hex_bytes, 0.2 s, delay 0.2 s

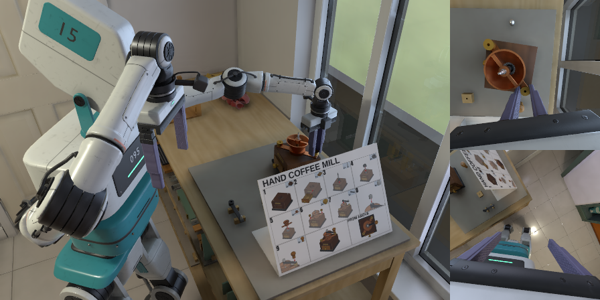R -142 517 659, 0 100 0, -28 0 -96, 128. L 302 875 1155, 0 100 0, 85 0 53, 24. Base. Camera 1001, -3 60 80, 100 4 0

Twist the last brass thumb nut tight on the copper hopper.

8008008008008008000008017FE8017FA7EFD5AE12800800800
